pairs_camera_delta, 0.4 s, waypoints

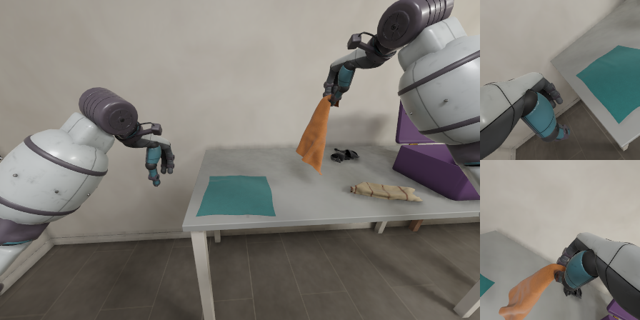R 307 -200 577, -2 71 70, -5 -70 71, 0, tips 23 52 151, 30 71 155, 6 68 152. L -259 47 577, -1 91 42, -6 42 -91, 56, tips 21 -20 153, 30 -96 155, 5 -96 155. Base. Head 0 24. Camera 1213, 0 -91 -41

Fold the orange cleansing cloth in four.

R: position x=+0 y=+0 z=+0 thumb thumb_x=+2 thumb_y=+19 thumb_z=-8 index index_x=-2 index_y=-17 index_z=-6 middle middle_x=+0 middle_y=-3 middle_z=-1 | L: grip=-1 thumb thumb_x=+0 thumb_y=+0 thumb_z=+0 index index_x=+0 index_y=+0 index_z=+0 middle middle_x=+0 middle_y=+0 middle_z=+0 | base forward=+0 left=+0 turn_left=+0.0
